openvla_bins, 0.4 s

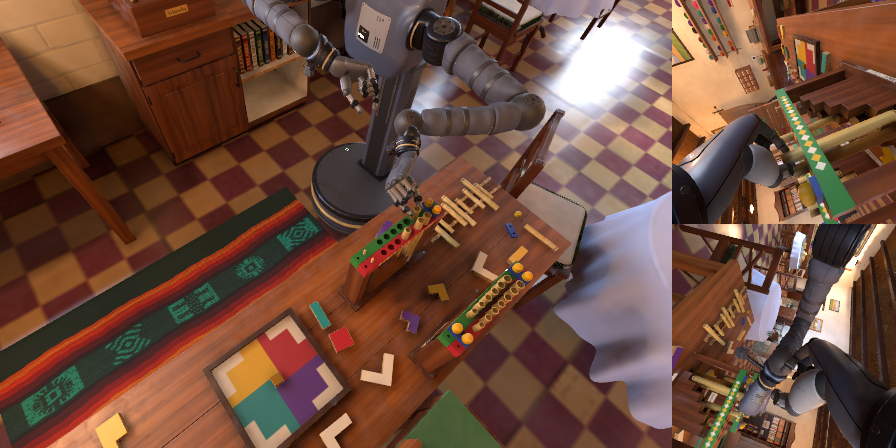R 80 -302 916, 33 94 -4, 92 -31 25, 14, tips 15 27 124, 15 67 125, 6 43 74, -10 40 66, -21 39 60. L 194 -38 884, 50 87 -3, 81 -45 36, 6, tips 15 -32 124, 16 -60 126, 7 -45 63, -10 -42 56, -22 -41 51. Base. Camera 1730, 8 -53 -84

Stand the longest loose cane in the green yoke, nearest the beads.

128 128 128 128 128 128 37 128 128 128 128 128 128 128 128 128 128 128 128 128 128 128 128 130 132 128 128 128 23 127 142 131 126 115 132 128 128 128 128 128 127 128 128 128 128 128 128
